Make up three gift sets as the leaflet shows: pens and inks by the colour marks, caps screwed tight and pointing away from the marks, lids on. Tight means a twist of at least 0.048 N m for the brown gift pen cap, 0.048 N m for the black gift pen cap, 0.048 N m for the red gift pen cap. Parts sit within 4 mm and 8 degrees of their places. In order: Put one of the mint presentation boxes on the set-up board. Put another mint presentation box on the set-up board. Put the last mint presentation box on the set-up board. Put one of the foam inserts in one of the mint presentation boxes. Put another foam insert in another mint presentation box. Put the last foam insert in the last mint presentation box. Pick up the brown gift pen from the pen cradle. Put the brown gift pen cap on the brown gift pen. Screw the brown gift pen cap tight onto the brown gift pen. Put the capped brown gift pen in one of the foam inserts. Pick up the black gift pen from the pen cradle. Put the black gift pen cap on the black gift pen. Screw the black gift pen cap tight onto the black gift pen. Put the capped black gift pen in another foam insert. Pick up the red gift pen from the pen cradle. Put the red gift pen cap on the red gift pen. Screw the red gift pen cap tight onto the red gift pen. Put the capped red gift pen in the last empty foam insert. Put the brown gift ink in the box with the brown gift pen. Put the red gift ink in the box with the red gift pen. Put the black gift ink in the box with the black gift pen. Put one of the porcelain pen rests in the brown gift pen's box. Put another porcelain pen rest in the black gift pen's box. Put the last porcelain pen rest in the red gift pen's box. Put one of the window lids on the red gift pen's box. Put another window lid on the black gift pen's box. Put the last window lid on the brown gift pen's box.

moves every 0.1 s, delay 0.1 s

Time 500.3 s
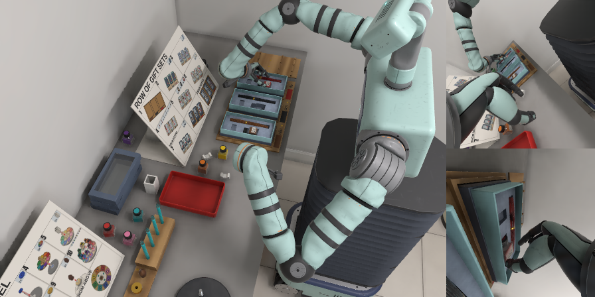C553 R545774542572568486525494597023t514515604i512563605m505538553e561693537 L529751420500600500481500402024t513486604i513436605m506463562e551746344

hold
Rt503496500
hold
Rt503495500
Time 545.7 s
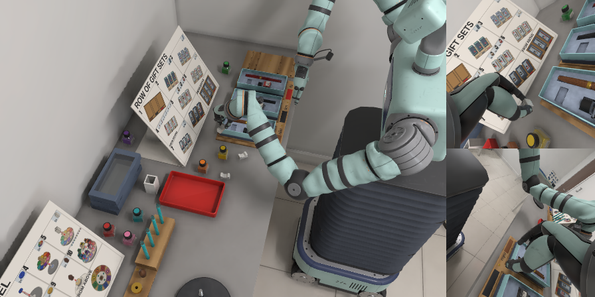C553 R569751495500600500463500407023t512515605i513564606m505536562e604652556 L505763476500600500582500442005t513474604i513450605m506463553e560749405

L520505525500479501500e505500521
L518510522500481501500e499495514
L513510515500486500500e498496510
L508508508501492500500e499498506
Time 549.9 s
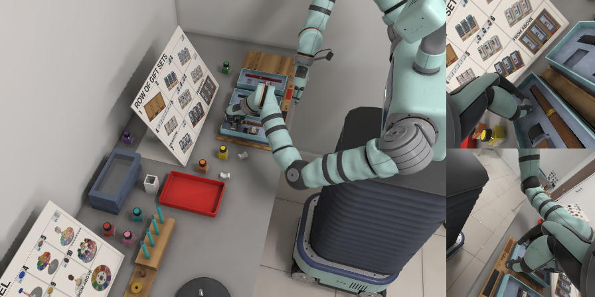C553 R569751495500600500463500407023t512515605i513564606m505536562e604652556 L514777488500600499597500474005t513474604i513450605m506463553e561749413

Li500499500
Lt500501500i500498500
Lt500502500i500497500
Lt500503500i500497500
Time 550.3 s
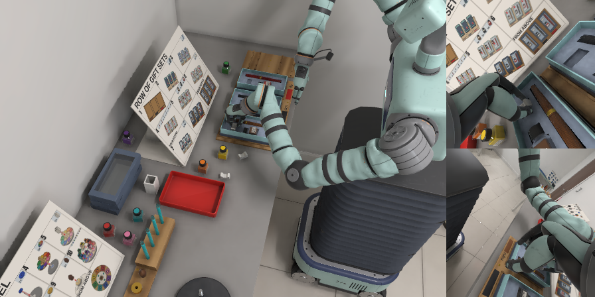C553 R569751495500600500463500407023t512515605i513564606m505536562e604652556 L514777488500600499597500474007t513475604i513449605m506463553e561749413

Lt500508500i500490500m500500502
Lt499509500i499489500m500501506
Lt499510500i499489500
Li499492501m499500506
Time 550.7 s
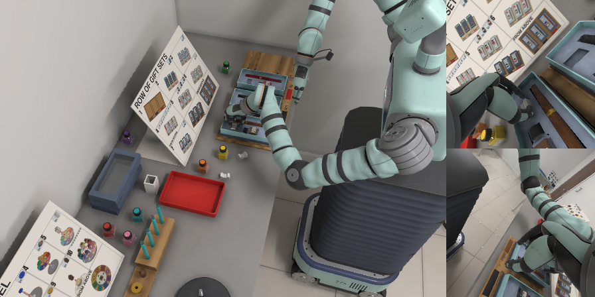C553 R569751495500600500463500407023t512515605i513564606m505536562e604652556 L514777488500600499597500474019t513483604i513439605m506464558e561749413

Lt500505501m499500504
Lt500498501i500498501
Lt501491500i501505500m500500501
L500500499t501485498i501510498m500500498
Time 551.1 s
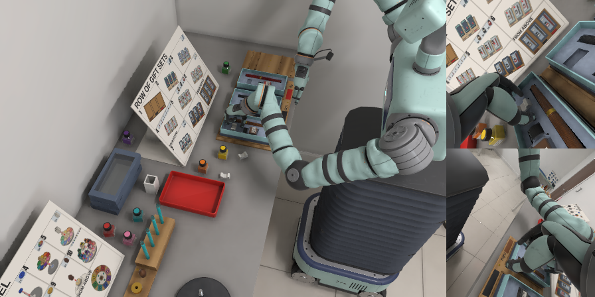C553 R569751495500600500463500407023t512515605i513564606m505536562e604652556 L514777488500600499597500474022t512485605i513437605m505464562e561749413

Lt501485497i501513498m500500497
R501494499 L500498499t501489498i501510498
R501486499 L501495499t499507501i499495501m500500502
R501475499 L501488499t499511502i499491502m500500502
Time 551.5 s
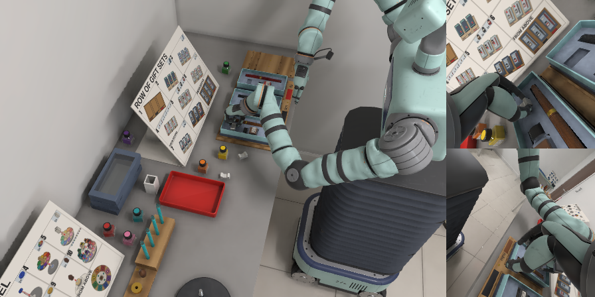C553 R569749495500600500463500407023t512515605i513564606m505536562e604651556 L513777487500600499597500474005t513473603i514447604m505464559e561749413

R502478499 L501488499t500511502i499491502
Lt500504501i499497501m500500502
hold
Lt500498499i500501499
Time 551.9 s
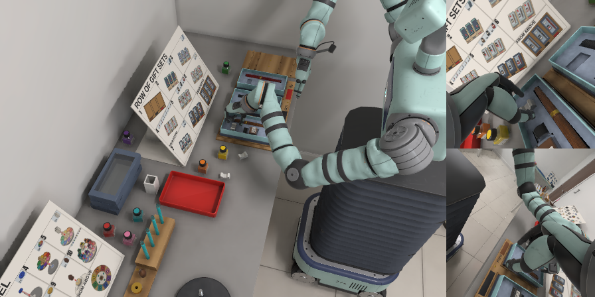C553 R569743495500600500463500407023t512515605i513564606m505536562e609646555 L514774487500600499597500474020t513484605i512438606m505464562e561748413

R500497499 L500497499t500497499i500502499m500499500
R501490499 L501491499
R502481499 L502485498500501500500
R502469499 L501480494500504500500i500501500
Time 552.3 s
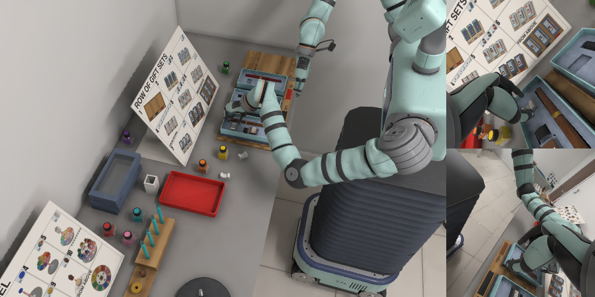C553 R569739495500600500463500407023t512515605i513564606m505536562e611644555 L514771487500600499596500474017t513481604i512440605m505463562e561748413

R501459499 L500479488500508500500
R500453498e527484501 L500483482500514500500
R500450498e526491506 L498489477500518500500
R500453499e522498510 L497495474500520500500
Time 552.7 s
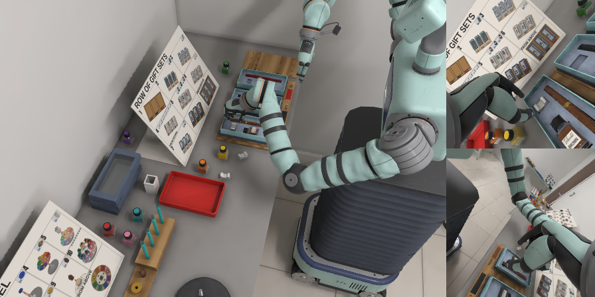C553 R569722495500600500463500407022t512515605i513564606m505536562e621638554 L513765482499600499591500459016t513481604i513440605m505463562e559747408

R500459499e515503511 L498498473500522499500
R500470499500499500500e508505509 L498500472500522499500
R500481500e502504506 L497502472501522500500
Re499503503 L498503473501521499500
